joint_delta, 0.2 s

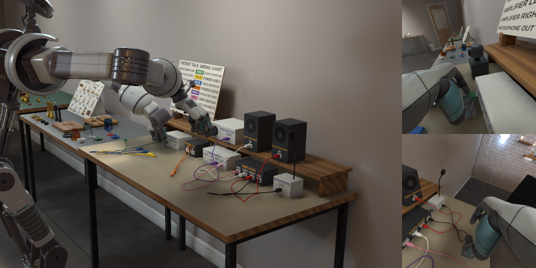R joints 128 77 -126 122 -129 94 -36, 578 -513 1037, 25 0 -97, -1 -100 0, 20, tips 24 30 133, 25 86 135, 9 54 93. L joints 96 18 -117 79 -127 96 -4, 781 147 822, 40 13 -91, 10 -99 -10, 3, tips 25 -40 133, 27 -72 136, 9 -56 78. Torso joints 524. Base. Camera -582 -2102 1571, 57 78 -26, 81 -59 0

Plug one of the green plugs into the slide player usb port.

R499499500498500499500499t500500500i500500500m500500499 L500521517510508466495497t505474486i506525482m500500500 B500500500
